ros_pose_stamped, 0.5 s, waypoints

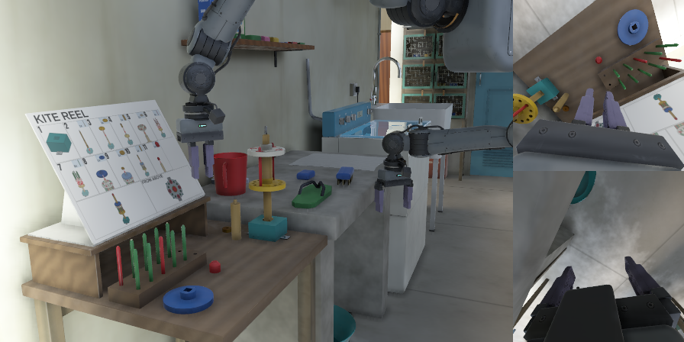R 389 52 704, 0 0 -100, 0 -100 0, 94. L 150 720 926, 0 0 -100, -7 100 0, 21. Base. Camera -897 925 1147, 93 -30 -21, -31 -95 -3
right_pose: {position: {x: 0.3887, y: 0.0515, z: 0.7040}, orientation: {x: 1.000, y: 0.000, z: 0.000, w: 0.000}}
right_gripper: {position: 0.0940}
left_pose: {position: {x: 0.1498, y: 0.7199, z: 0.9257}, orientation: {x: 0.035, y: -0.999, z: 0.002, w: 0.001}}
left_gripper: {position: 0.0213}
base: {forward: 0.0000, left: 0.0000, turn_left: 0.000}

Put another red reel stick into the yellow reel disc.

right_pose: {position: {x: 0.3886, y: 0.0514, z: 0.7040}, orientation: {x: 1.000, y: 0.000, z: 0.000, w: 0.000}}
left_pose: {position: {x: 0.0785, y: 0.8200, z: 0.8529}, orientation: {x: -0.120, y: -0.993, z: -0.001, w: 0.002}}
left_gripper: {position: 0.0253}
base: {forward: -0.0002, left: 0.0000, turn_left: 0.000}
